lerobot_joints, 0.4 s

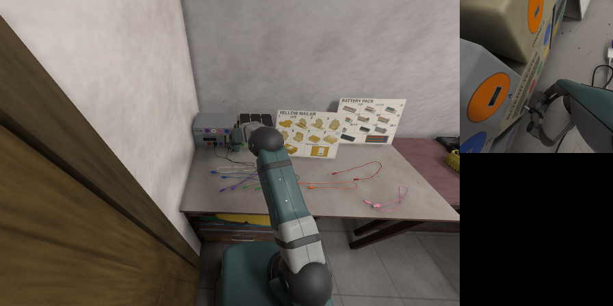R joints -16 56 77 24 125, 736 216 30, 47 65 -60, 1 -68 -73, 1, tips 17 35 107, 19 56 109, 7 46 63. Torso joints 625. Base. Camera 19 177 756, 68 3 -74, 4 -100 0
{"j1.pos": -16.1, "j2.pos": 56.2, "j3.pos": 76.6, "j4.pos": 24.0, "j5.pos": 124.7, "grip.pos": 1, "thumb_x.pos": 16.9, "thumb_y.pos": 35.1, "thumb_z.pos": 106.6, "index_x.pos": 18.9, "index_y.pos": 56.0, "index_z.pos": 108.9, "middle_x.pos": 6.7, "middle_y.pos": 45.5, "middle_z.pos": 62.5, "t1.pos": 625.5, "forward.pos": 0.0, "left.pos": 0.0, "turn_left.pos": 0.0}

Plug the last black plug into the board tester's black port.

{"j1.pos": -15.8, "j2.pos": 56.0, "j3.pos": 76.3, "j4.pos": 24.5, "j5.pos": 124.3, "grip.pos": 0, "thumb_x.pos": 20.4, "thumb_y.pos": 53.1, "thumb_z.pos": 95.6, "index_x.pos": 22.3, "index_y.pos": 38.0, "index_z.pos": 97.1, "middle_x.pos": 6.8, "middle_y.pos": 45.5, "middle_z.pos": 62.6, "t1.pos": 625.5, "forward.pos": 0.0, "left.pos": 0.0, "turn_left.pos": 0.0}
